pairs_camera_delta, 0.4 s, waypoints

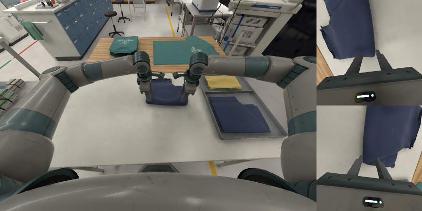R 155 -58 670, -5 44 90, 7 -89 44, 51. L -53 -65 674, 7 44 89, -7 90 -44, 53. Base. Head 0 54. Camera 1415, 0 -58 -82

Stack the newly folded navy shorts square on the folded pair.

R: position x=-1 y=+36 z=+43 rotation rx=+2.9 ry=+0.2 rz=-0.6 | L: position x=+1 y=+36 z=+43 rotation rx=+2.6 ry=-0.2 rz=-0.5 | base forward=+0 left=+0 turn_left=+0.0
